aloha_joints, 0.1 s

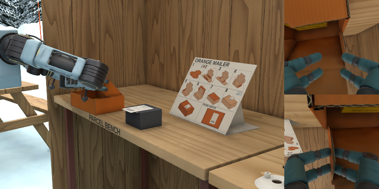R joints 64 51 -97 130 -20 -81 11, 522 -138 1001, 98 0 -19, 0 100 5, 0, tips 19 -6 109, 19 7 109, -19 7 107, -19 -7 107. L joints 81 40 -107 136 -3 -87 2, 480 59 1016, 94 -15 -32, 20 97 13, 36, tips 19 26 111, 19 -26 110, -19 -26 111, -19 25 110. Torso joints 707. Base. Camera -464 -1451 1289, 67 72 -20, 73 -68 0
[1.412, 0.692, -1.867, 2.372, -0.060, -1.519, 0.032, 0.32, 0.019, 0.026, 0.111, 0.019, -0.026, 0.110, -0.019, -0.026, 0.111, -0.019, 0.025, 0.110, 1.122, 0.892, -1.694, 2.276, -0.356, -1.414, 0.184, 0.00, 0.019, -0.006, 0.109, 0.019, 0.007, 0.109, -0.019, 0.007, 0.107, -0.019, -0.007, 0.107, 0.707, 0.000, 0.000, 0.000]

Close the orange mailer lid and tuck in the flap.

[1.464, 0.391, -1.947, 2.376, -0.064, -1.835, -0.231, 0.32, 0.019, 0.026, 0.111, 0.019, -0.027, 0.111, -0.019, -0.027, 0.110, -0.019, 0.026, 0.111, 1.125, 0.888, -1.694, 2.271, -0.338, -1.414, 0.178, 0.00, 0.019, -0.001, 0.103, 0.019, -0.002, 0.098, -0.019, 0.000, 0.103, -0.019, -0.004, 0.108, 0.706, 0.000, 0.000, 0.000]
